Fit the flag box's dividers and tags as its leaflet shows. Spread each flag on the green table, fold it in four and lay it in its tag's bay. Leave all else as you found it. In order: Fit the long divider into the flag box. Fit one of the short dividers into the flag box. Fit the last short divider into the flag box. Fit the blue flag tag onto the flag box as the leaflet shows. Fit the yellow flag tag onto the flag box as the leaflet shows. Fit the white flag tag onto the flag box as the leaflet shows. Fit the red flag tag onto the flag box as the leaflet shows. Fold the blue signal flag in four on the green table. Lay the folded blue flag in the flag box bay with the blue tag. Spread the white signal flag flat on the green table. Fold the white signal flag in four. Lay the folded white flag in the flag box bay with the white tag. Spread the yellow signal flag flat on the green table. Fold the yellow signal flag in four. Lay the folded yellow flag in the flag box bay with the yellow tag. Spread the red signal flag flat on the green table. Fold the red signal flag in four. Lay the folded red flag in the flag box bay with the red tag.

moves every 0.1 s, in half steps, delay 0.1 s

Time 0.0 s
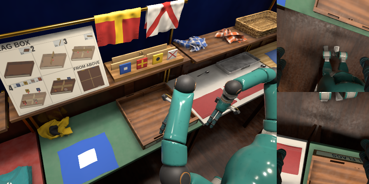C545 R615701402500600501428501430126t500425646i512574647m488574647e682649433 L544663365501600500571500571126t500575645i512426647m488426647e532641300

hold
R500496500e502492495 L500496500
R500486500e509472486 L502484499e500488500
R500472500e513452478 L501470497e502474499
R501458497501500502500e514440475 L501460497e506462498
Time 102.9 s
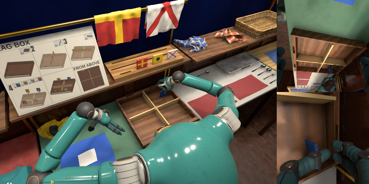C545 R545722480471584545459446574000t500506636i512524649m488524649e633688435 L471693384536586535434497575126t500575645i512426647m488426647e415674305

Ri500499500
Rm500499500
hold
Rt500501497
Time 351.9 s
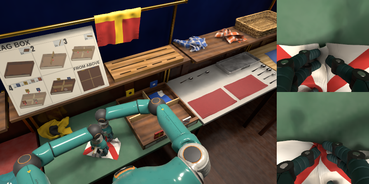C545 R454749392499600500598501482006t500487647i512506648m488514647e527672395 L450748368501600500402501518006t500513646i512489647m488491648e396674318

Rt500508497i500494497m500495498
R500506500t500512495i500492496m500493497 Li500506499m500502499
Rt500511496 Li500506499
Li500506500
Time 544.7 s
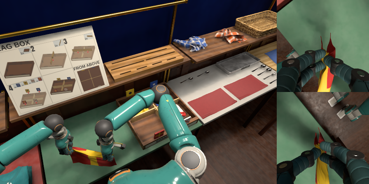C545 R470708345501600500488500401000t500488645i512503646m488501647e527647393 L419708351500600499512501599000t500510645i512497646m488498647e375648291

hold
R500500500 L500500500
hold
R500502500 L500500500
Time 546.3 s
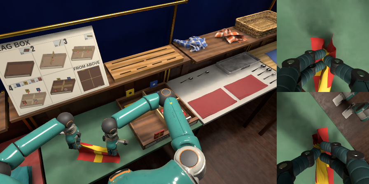C545 R472727362501600500487500401000t500488645i512503646m488501647e538659397 L421727368500600499513501599000t500510645i512497646m488498647e383660306

R506528532 L503526531
R506528532 L503528531
R504528533 L503530531
R504528533 L503530531
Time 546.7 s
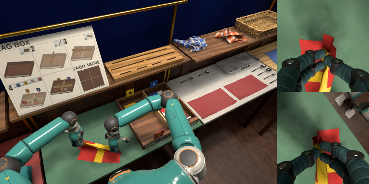C545 R473733369501600500487500401000t500488645i512503646m488501647e542662397 L422733375500600499513501599000t500510645i512497646m488498647e387664311

R503528531 L504528533
R505528530 L504526533
R506528532 L503528531
R506528532 L503528531
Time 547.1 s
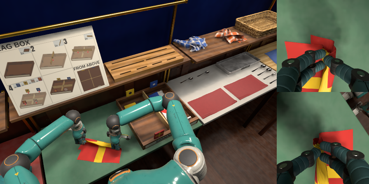C545 R474739376501600500487500401000t500488645i512503646m488501647e544665397 L423739382500600499513501599000t500510645i512497646m488498647e393668316

R504526533e508504499 L504528533
R504524533 L504526533
R504522533 L503522531
R505522528 L504522526
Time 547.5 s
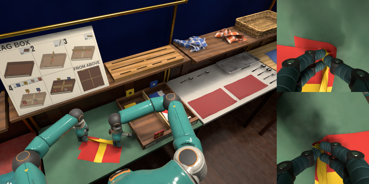C545 R475745383501600499487500401000t500488645i512503646m488501647e546666397 L424745389500600499513501599000t500510645i512497646m488498647e399671321

R503516525 L502516523
R503512518 L503512518
R502506510 L500506511
R501502504
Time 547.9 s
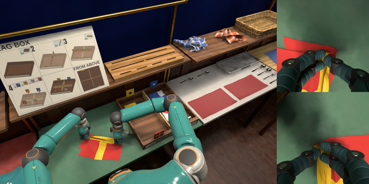C545 R476748387501600499487500401000t500488645i512503646m488501647e547668397 L425748394500600499513501599000t500510645i512497646m488498647e404673324

hold
L500500500
R501498497 L501498497
R504482488501496502500 L502482482500496500500
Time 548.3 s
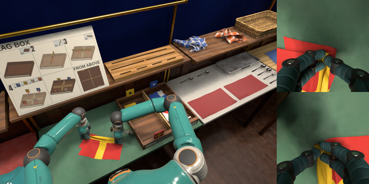C545 R476748387501600500487500401000t500488645i512503646m488501647e547668397 L425748394500600499513501599000t500510645i512497646m488498647e403673324

R506462476501492502500 L505462464500492500500e462470478
R509448467500488500500 L510446449500488500500
R512444463497486499500 L513442439498484501500
R513442461497484499500 L513440435497484499500
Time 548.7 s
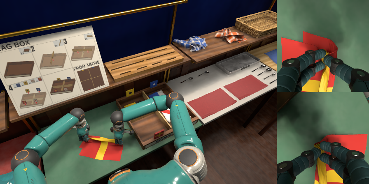C545 R478738381500600499495499400000t500488645i512503646m488501647e549662398 L427738384500600500504500600000t500510645i512497646m488498647e394666318

R513438461498484501500 L515438432497484499500
R513438461498484501500 L516438431497484499500
R512438459498482501500 L516438431496484500500
R512440459497482499500e502462499 L516436431496482500500e473460468
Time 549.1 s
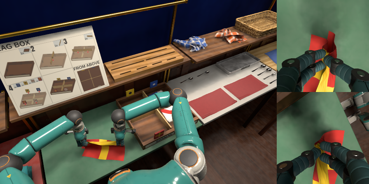C545 R481725372500600499508499400000t500488645i512503646m488501647e551655398 L430725369500600498492502600000t500510645i512497646m488498647e386659310

R513440461496484500500e501460497 L517438433497482499500e474458467
R510450466497484499500 L516450440497484499500
R511462474497486499500 L515464449495486498500
R510470477497488499500 L515470456495488498500
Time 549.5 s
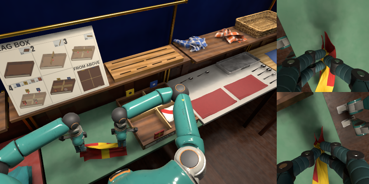C545 R483714365501600497519497402000t500488645i512503646m488501647e551648397 L433714356500600496480504598000t500510645i512497646m488498647e381652303

R511472479497488499500 L518472457497488499500
R512478476496486500500 L521478453497488499500
R515486473496486500500 L522486451495488498500
R517494472495488498500 L524494452495486498500
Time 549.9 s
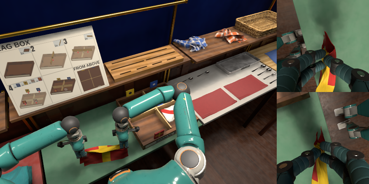C545 R486709360501600494529494404000t500488645i512503646m488501647e552646397 L437709345502600494471506596000t500510645i512497646m488498647e379649300

R520498473495488498500 L527498453495486498500e497492493
R520500473495488498500 L529500452493488498500e496494495
R519500471495486498500 L528500451492488497500e499494496
R519502471495486498500 L528500451494488496500
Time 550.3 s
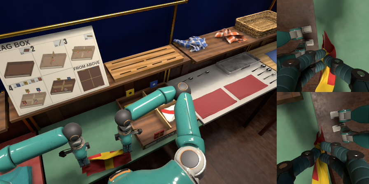C545 R490709354504600491537490408000t500488645i512503646m488501647e553647397 L443709335504599490462510592000t500510645i512497646m488498647e379648299

R519500471495488498500 L528498451495488498500
R519502471495488498500 L529500452495488498500
R517504472495488498500 L528504455494488496500
R515514477495490498500 L522514463494490496500
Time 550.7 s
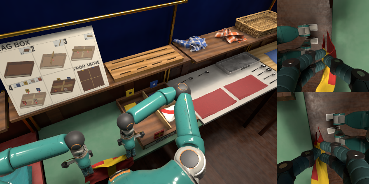C545 R494709348506599488546487412000t500488645i512503646m488501647e552647397 L449709324506599488454514588000t500510645i512497646m488498647e378648298

R509526484495494498500 L517528472495494498500
R506542489495496498500 L511542483495496498500
R504552494495498498500e496530501 L505550492494498496500
R501552497497500497500 L501552497
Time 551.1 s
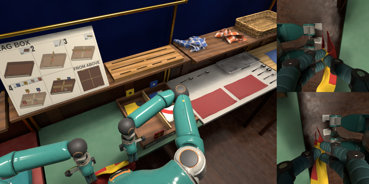C545 R496717345508598484548482414000t500488645i512503646m488501647e552653398 L452717320509598484451518585000t500510645i512497646m488498647e378654299

R502546499497500497500 L501548497497500497500
R501538497 L501538497
R501530497 L501528497497500499500
R500516500 L500516500
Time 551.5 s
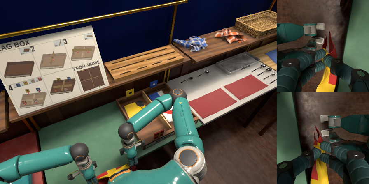C545 R496726344510598483548480415000t500488645i512503646m488501647e551659398 L452725319510598482452521585000t500510645i512497646m488498647e378660299

L500506500
R500500500
hold
hold
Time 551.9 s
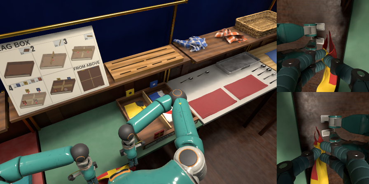C545 R496727344510598483548480415000t500488645i512503646m488501647e551659398 L452726319511598482452521585000t500510645i512497646m488498647e378660299

hold
hold
hold
hold
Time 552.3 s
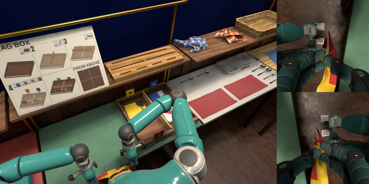C545 R496727344510598483548480415000t500488645i512503646m488501647e551659398 L452726319511598482452521585000t500510645i512497646m488498647e378660299

hold
hold
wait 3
R489504521500502500500 L488506520500502500500
R479510540 L477512541e501498502
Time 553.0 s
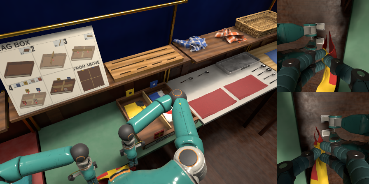C545 R495727346509598483548480414000t500488645i512503646m488501647e551659398 L451726321510598482452521585000t500510645i512497646m488498647e378660299

R473516551 L470516555
R470518556500502500500 L467516560501502502500
R467518560 L466520562
R467520560500504500500 L464520563500504500500
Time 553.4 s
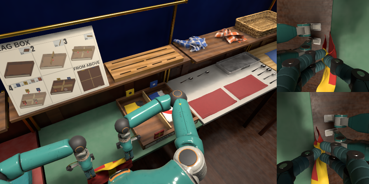C545 R489730358510598482547480414000t500488645i512503646m488501647e551661398 L444730333510598481453521586000t500510645i512497646m488498647e379661300

R469520559e491504499 L464520563502504499500
R469520557501504502500 L465520565503504501500
R470518555501506502500 L465520565503506501500
R475520551503508501500 L466520562503508501500
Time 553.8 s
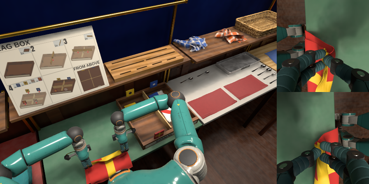C545 R482735370509598482544479412000t500488645i512503646m488501647e549663398 L437735347510598481456521587000t500510645i512497646m488498647e382664304

R481518540503510501500 L473518553503510501500
R487516527503510501500 L479516545503510503500
R491516521503512501500 L483516539503510503500
R491516521503512501500 L483516539503510501500
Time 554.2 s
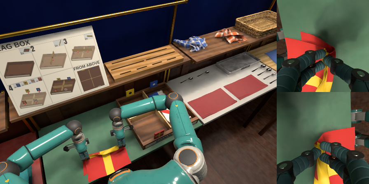C545 R479738377507598483537481409000t500488645i512503646m488501647e548665397 L432738358507598482463519591000t500510645i512497646m488498647e385666308

R491516521503512501500 L483516539503512501500e516502519
R491514521503512503500 L485516538503512501500
R494514517505512502500 L485512538505514502500
R495512515505514502500 L487512539505514502500
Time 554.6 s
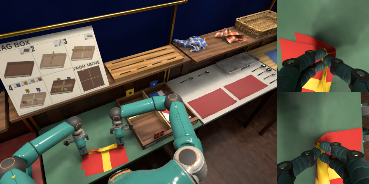C545 R477742381504599484529484406000t500488645i512503646m488501647e548667397 L428742366505598483471517594000t500510645i512497646m488498647e389667312

R496510512504516500500 L488510541505516502500
R496510512506518500500 L491510542505518502500
R498510511507518502500 L491508542507518502500
R497508510507518502500 L491508542507518502500
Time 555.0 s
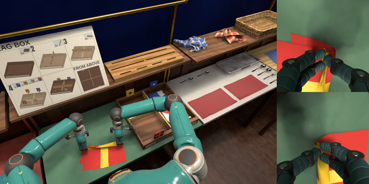C545 R476744384502599488516488402000t500488645i512503646m488501647e548668397 L426744375502599487483514598000t500510645i512497646m488498647e393669317

R498508511507518502500 L493508543509518501500
R497508510507518502500e500496500 L495508543509518501500
R499508509506520500500e498494501 L495508543509520501500
R498506507508522499500 L500506543509520501500
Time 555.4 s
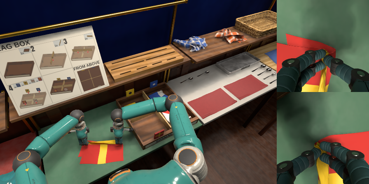C545 R476746386500600493503493400000t500488645i512503646m488501647e548667397 L425745385501600492497508600000t500510645i512497646m488498647e398670321

R500506504509520501500 L501506540509520501500
R499504503509518501500 L501504536509518501500
R501504502506514500500 L501504530509514501500
R501504502504510499500 L500504522506510500500
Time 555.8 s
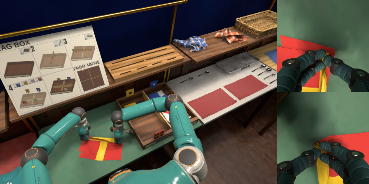C545 R476747387499600500488500401000t500489645i512503646m488501646e548667397 L425747393500600499511501599000t500510645i512497646m488498647e403672324

R501502502502506499500 L500502511504506500500
hold
L498500501
hold
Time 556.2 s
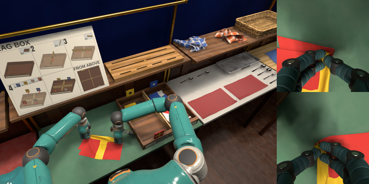C545 R476747387499600500486500401000t500489645i512503646m488501646e548667397 L425747394500600500513500599000t500510645i512497646m488498647e403672324

Lt500492497
Rt500503498i500501499m500500498 Lt500497498i500499499m500501498
Rt500494500i500512501m500513500 L500500500t500507500i500488500m500489500
Rt500488501i500519501m500520501 Lt500513500i500481500m500481500
Rt500487501i500517501m500521501 Lt500514501i500483501m500481501
Rt500492500m500513500 Lm500488500
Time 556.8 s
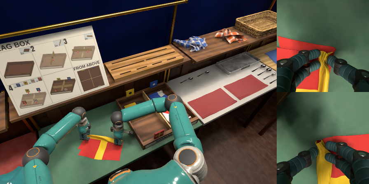C545 R476747387499600500486500401022t500479646i512518647m488517647e548667397 L425747394500600500513500599021t500521645i512482646m488482647e403672324

Rt500497500 Li500495500
Rm500502500 Lt500501500
hold
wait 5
R501498508 L501496508
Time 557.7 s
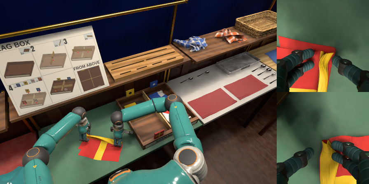C545 R476747387499600500486500401030t500476645i512523647m488523646e548667397 L425747394500600500513500599030t500524646i512477646m488477647e403672324

R502494516 L502492516
R502484516 L502486516
R502478512 L502480510
R501476504500496500500 L501476497499496498500
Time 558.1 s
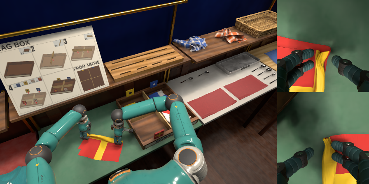C545 R476744390499600500486500401030t500476645i512523647m488523646e549666397 L425744397500600500513500599030t500524646i512477646m488477647e406671326

R499476498500492500500 L499476487497492499500
R499482496500490500500 L498482477500490500500e475482486
R500490496500486500500 L497488471500486500500e467482481
R500494494502484499500 L495494465500484500500e465490477
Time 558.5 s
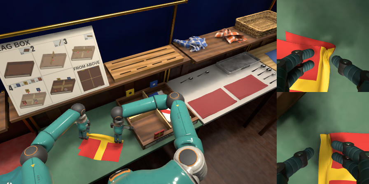C545 R476740390499600500494500400030t500476645i512523647m488523646e549664397 L425740393500600500505500600030t500524646i512477646m488477647e401667323

R499496492502484499500 L496496463500484500500
R497492493500484500500 L496492463500484500500
R498494490500484500500 L497496460499484498500
R496494491500482500500 L499494460499484498500
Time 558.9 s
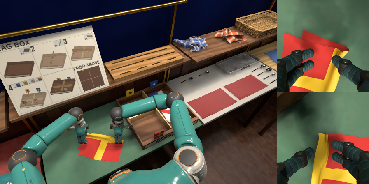C545 R476739388499600501506501400030t500476645i512523647m488523646e549663398 L424739385500600500493500600030t500524646i512477646m488477647e394666318

R496492491500482500500 L499492460500482500500
R497490493500482500500 L500492461498482501500
R498488494500482500500 L503488463497482499500
R499486496500480500500 L505486464499480498500
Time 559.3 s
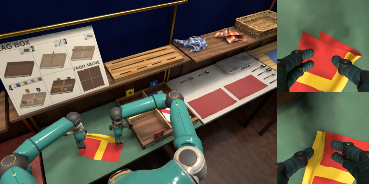C545 R475737386499600501520501402030t500476645i512523647m488523646e548662398 L424737376500600500480500598030t500524646i512477646m488477647e388665312

R499484498500480500500 L505484464500480500500
R498482501500480500500 L505482464500480500500
R496482501500480500500 L508480465500480500500e484480481
R494478502500480500500 L509478467499478498500
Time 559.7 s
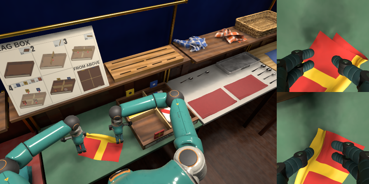C545 R475733386499600501534501406030t500476645i512523647m488523646e548660398 L426733368500600500465500594030t500524646i512477646m488477647e384662307

R495476504500480500500 L507476469499478498500
R495476504500480500500 L509478473497482499500
R493478505500482500500 L508478477498484501500
R493482503500486500500 L508480482500486500500
